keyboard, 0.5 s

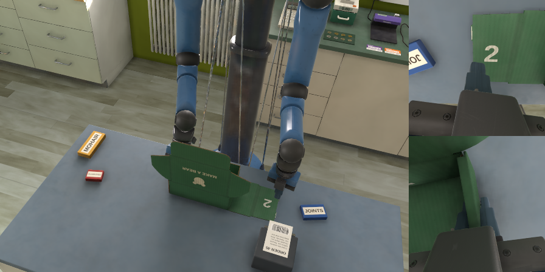R -65 1106 882, -14 88 -45, -95 0 31, 13. L 299 1061 783, 0 100 0, -88 0 47, 0. Base. Camera 1133, 3 71 71, 100 -4 0

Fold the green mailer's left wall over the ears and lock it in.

R> x6 L> d18 f19 s6 q8
